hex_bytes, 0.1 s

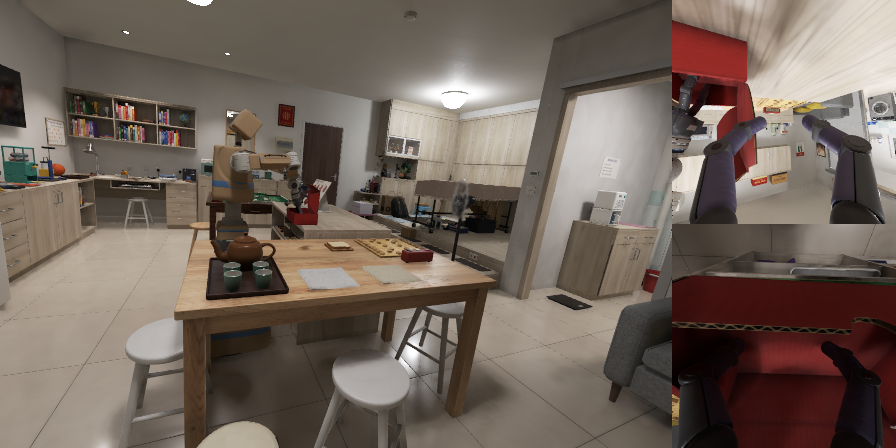R -209 360 1899, 27 96 11, -37 0 93, 89, tips 0 -53 146, 0 52 147. L -178 230 2166, 63 53 -57, 67 0 74, 42, tips 0 29 146, 0 -29 147. Base. Camera 386, 2 19 98, 100 -9 0

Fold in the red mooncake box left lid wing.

8167FC84C8008008004998008008008008008008037797E58008008009C28008268008007DD800800800800
